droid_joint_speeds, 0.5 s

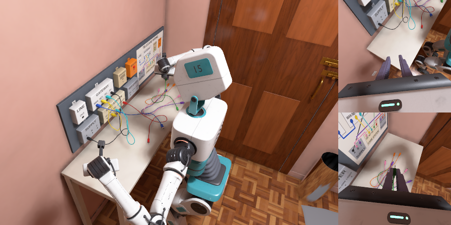R joints 144 49 -126 117 -89 109 123, 419 -391 224, 19 -62 -76, -95 -30 1, 12. L joints 137 103 -93 109 -61 104 -30, 330 419 234, 38 -45 -81, -77 -64 0, 31. Torso joints 247. Base. Camera -147 877 1117, 29 -70 -66, -90 -43 6

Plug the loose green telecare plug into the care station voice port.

[0.01, -0.08, 0.19, 0.09, -0.03, -0.28, -0.44, 1.00, 0.00, 0.00, 0.00, 0.00, 0.00, 0.00, 0.00, 0.76, -0.001, 0.000, 0.000, 0.000]
